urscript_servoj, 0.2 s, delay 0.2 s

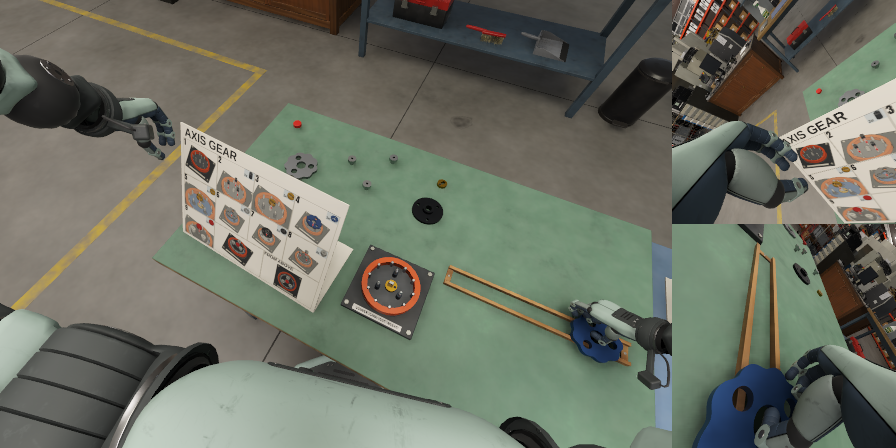R joints 97 57 -19 70 -55 -19 -77, 371 -505 12, 1 0 -100, 77 64 1, 24, tips 13 14 90, 13 64 92, 5 36 63, -8 34 56. L joints 167 79 42 125 83 3 -39, 419 381 338, 0 0 -100, -99 -17 0, 18, tips 12 -23 105, 20 -54 105, 5 -54 105, -8 -34 55. Torso joints 800. Base. Head 12 60. Camera 118 14 716, 49 10 -87, 21 -98 0
servoj([1.6948, 0.9920, -0.3355, 1.2200, -0.9524, -0.3326, -1.3407]) # right
rq_move(180) # right
set_thumb([0.013, 0.014, 0.090]) # right
set_index([0.013, 0.064, 0.092]) # right
set_middle([0.005, 0.036, 0.063]) # right
set_ring([-0.008, 0.034, 0.056]) # right
servoj([2.9107, 1.3771, 0.7296, 2.1772, 1.4455, 0.0604, -0.6845]) # left
rq_move(198) # left
set_thumb([0.012, -0.023, 0.105]) # left
set_index([0.020, -0.054, 0.105]) # left
set_middle([0.005, -0.054, 0.105]) # left
set_ring([-0.008, -0.034, 0.055]) # left
set_torso([0.800])
set_base([0.000, 0.000, 0.0000])
set_head([0.2085, 1.0478])

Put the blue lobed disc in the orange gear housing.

servoj([1.6818, 0.9976, -0.3249, 1.2116, -0.9538, -0.3356, -1.3412]) # right
rq_move(194) # right
set_thumb([0.014, 0.018, 0.090]) # right
set_index([0.014, 0.059, 0.092]) # right
set_ring([-0.008, 0.034, 0.055]) # right
servoj([2.9096, 1.3741, 0.7297, 2.1772, 1.4441, 0.0596, -0.6824]) # left
rq_move(197) # left
set_index([0.020, -0.055, 0.105]) # left
set_head([0.2069, 1.0476])
